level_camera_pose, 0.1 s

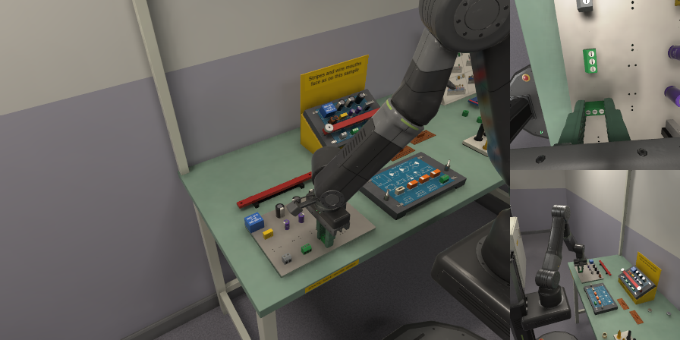R 123 678 577, 0 100 0, -47 0 88, 22. Base. Camera 693, -5 61 79, 100 8 0
R531670394500600500453500588022 B500500500

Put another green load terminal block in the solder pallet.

R531668394500600500453500588000
